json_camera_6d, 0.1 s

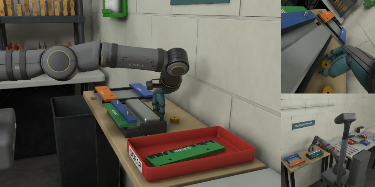R 62 66 958, 0 96 27, -25 -26 93, 21, tips 12 21 105, 20 54 106, 5 55 105. Base. Camera 342, 0 -96 -27
{"arm": {"position": [0.062, 0.066, 0.958], "rotation": [-0.969, 0.069, -0.238, -0.248, -0.265, 0.932], "gripper": 0.021, "thumb": [0.012, 0.021, 0.105], "index": [0.020, 0.054, 0.106], "middle": [0.005, 0.055, 0.105]}, "base": [0.000, 0.000, 0.000]}

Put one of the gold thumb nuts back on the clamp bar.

{"arm": {"position": [0.062, 0.065, 0.958], "rotation": [-0.969, 0.069, -0.239, -0.248, -0.265, 0.932], "gripper": 0.005, "thumb": [0.014, 0.038, 0.100], "index": [0.019, 0.046, 0.103], "middle": [0.005, 0.048, 0.103]}, "base": [0.000, 0.000, 0.000]}
